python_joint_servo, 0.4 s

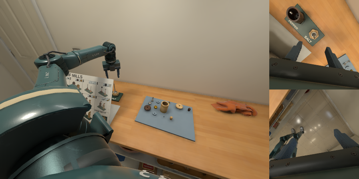R joints 135 4 110 77 41 83 110, 390 -545 1254, 0 0 -100, 0 -100 0, 110. L joints 104 84 -103 74 -95 87 55, 404 633 1082, 6 12 -99, 90 -43 0, 67. Torso joints 497. Base. Head 47 37. Camera 89 64 1440, 55 58 -60, 73 -68 0
right.servo_j([2.348, 0.068, 1.913, 1.350, 0.721, 1.446, 1.922])
right.gripper.move(0.110)
left.servo_j([1.820, 1.468, -1.799, 1.296, -1.664, 1.518, 0.957])
left.gripper.move(0.067)
torso.move(0.497)
base.move(0.000, 0.000, 0.000)
head.move(0.819, 0.645)

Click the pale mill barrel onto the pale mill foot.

right.servo_j([2.348, 0.069, 1.914, 1.348, 0.721, 1.447, 1.923])
left.servo_j([1.739, 1.360, -1.800, 1.442, -1.612, 1.462, 1.061])
head.move(0.817, 0.645)
